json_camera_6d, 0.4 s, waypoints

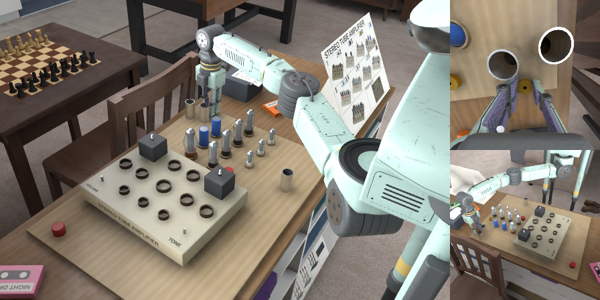R -50 -142 1383, -4 78 62, -74 -44 50, 25. Base. Camera 785, 4 -78 -62
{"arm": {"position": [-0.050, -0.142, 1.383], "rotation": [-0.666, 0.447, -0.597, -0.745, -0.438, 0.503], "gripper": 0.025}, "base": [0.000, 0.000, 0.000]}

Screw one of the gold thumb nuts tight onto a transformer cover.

{"arm": {"position": [-0.053, -0.194, 1.325], "rotation": [-0.621, 0.472, -0.626, -0.783, -0.411, 0.466], "gripper": 0.016}, "base": [0.000, 0.000, 0.000]}
